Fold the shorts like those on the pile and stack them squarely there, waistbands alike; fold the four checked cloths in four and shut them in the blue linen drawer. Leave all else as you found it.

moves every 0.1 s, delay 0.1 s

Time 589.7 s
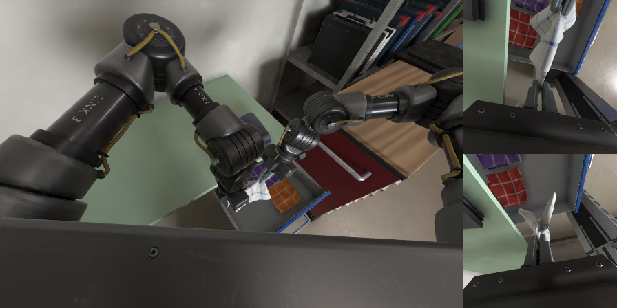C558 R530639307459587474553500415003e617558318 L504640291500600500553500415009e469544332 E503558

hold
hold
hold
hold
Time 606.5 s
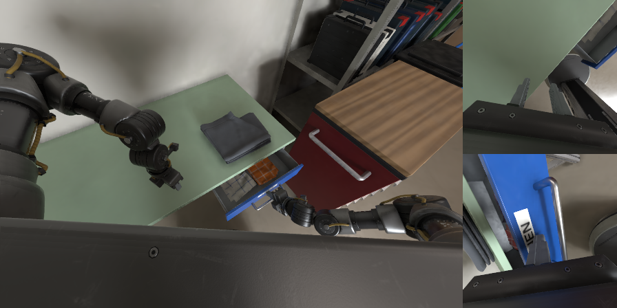C558 R549698317462571559538570440000e630615273 L449651309500600500584500446040e400553329 E503558

R488499521
R488500520
R489500519
R489500519
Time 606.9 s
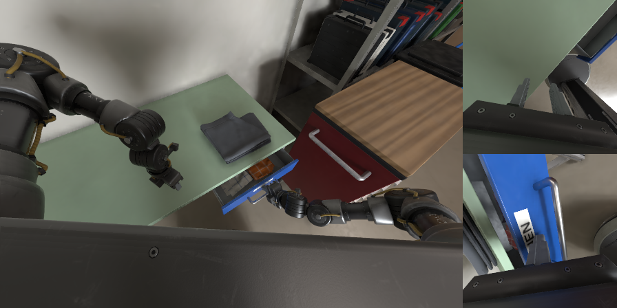C558 R544698325462571559538570440000e626615278 L449651309500600500584500446040e400553329 E503558

R490500517
R490500517e489499513
R491500516
R491500516
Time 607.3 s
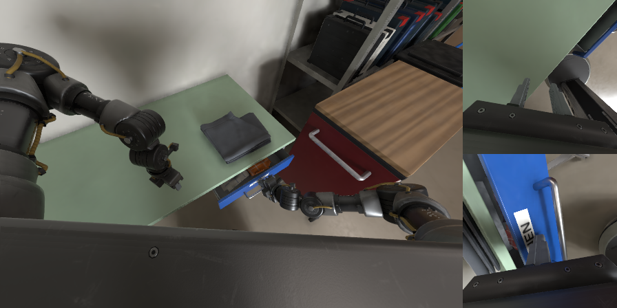C558 R540698331462571559538570440000e622616283 L449651309500600500584500446040e400553329 E503558

R492500515
R492500514
R493500513
R493500512
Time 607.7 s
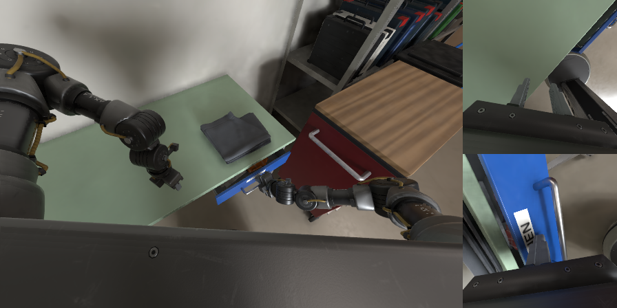C558 R536698337462571559538570440000e618616287 L449651309500600500584500446040e400553329 E503558

R494500511
hold
hold
hold
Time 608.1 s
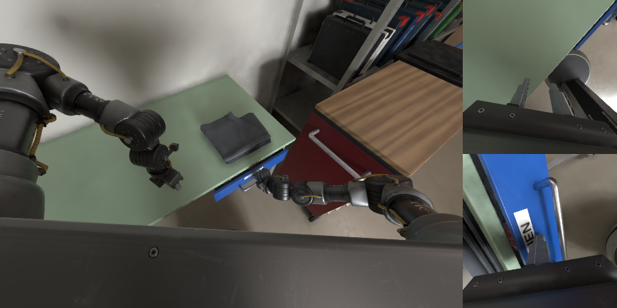C558 R534698340462571559538570440000e616616288 L449651309500600500584500446040e400553329 E503558

R500500502
R499500503
R498500505
R497500506
R497500506
